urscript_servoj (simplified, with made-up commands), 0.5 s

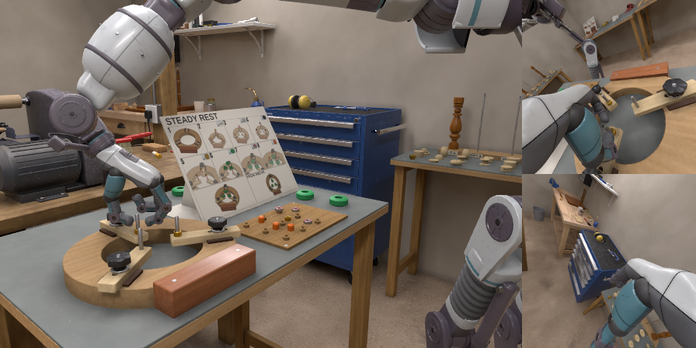R joints 113 22 -60 113 67 -115 78, 599 54 573, 0 0 -100, 100 0 0, 119, tips 21 -14 152, 30 130 154, 6 130 155. L joints -2 102 -93 64 18 78 -18, -85 872 69, 1 1 -100, -1 100 1, 10, tips 24 -37 134, 26 -80 135, 9 -55 92. Torso joints 518. Base. Camera -887 663 373, 97 -5 -24, -5 -100 0
right: servoj([1.9637, 0.3766, -1.0519, 1.9700, 1.1644, -2.0076, 1.3632])
right: rq_move(0)
right: set_thumb([0.021, -0.014, 0.152])
right: set_index([0.030, 0.130, 0.154])
right: set_middle([0.006, 0.130, 0.155])
left: servoj([-0.0327, 1.7849, -1.6272, 1.1232, 0.3219, 1.3550, -0.3228])
left: rq_move(233)
left: set_thumb([0.024, -0.037, 0.134])
left: set_index([0.026, -0.080, 0.135])
left: set_middle([0.009, -0.055, 0.092])
set_torso([0.518])
set_base([0.000, 0.000, 0.0000])

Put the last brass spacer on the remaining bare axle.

right: servoj([1.9629, 0.3779, -1.0517, 1.9698, 1.1642, -2.0065, 1.3620])
left: servoj([-0.0436, 1.9432, -1.5971, 1.3649, 0.2558, 1.2491, -0.3965])
left: rq_move(224)
left: set_thumb([0.024, -0.034, 0.134])
left: set_index([0.025, -0.083, 0.135])
left: set_middle([0.009, -0.054, 0.092])
set_base([0.000, 0.000, 0.0001])
